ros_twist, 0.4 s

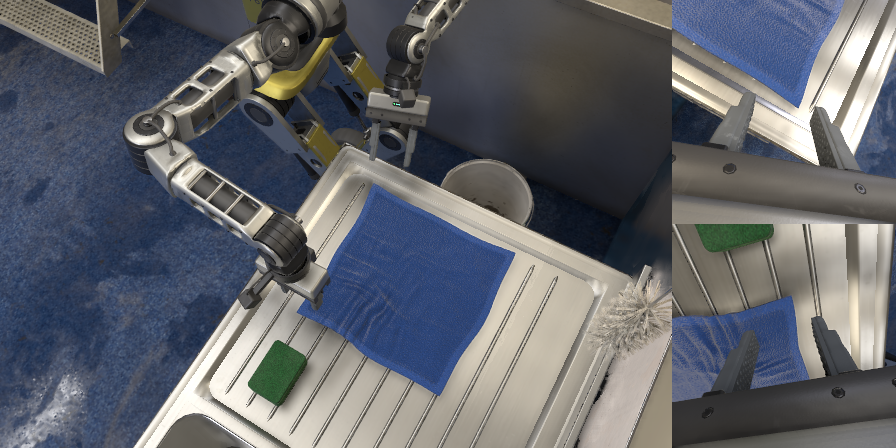R 306 -581 970, 3 -2 -100, -100 6 -3, 53. L 320 -263 967, 14 -65 -75, -96 -26 4, 55. Camera 621 -852 2026, -28 35 -89, 88 47 -8

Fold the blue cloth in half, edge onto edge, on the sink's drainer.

right_twist: {linear: {x: -0.006, y: -0.022, z: -0.041}, angular: {x: 0.06, y: 0.07, z: 0.00}}
right_gripper: {position: 0.056}
left_twist: {linear: {x: -0.038, y: -0.107, z: -0.031}, angular: {x: -0.10, y: -0.12, z: -0.13}}
left_gripper: {position: 0.055}
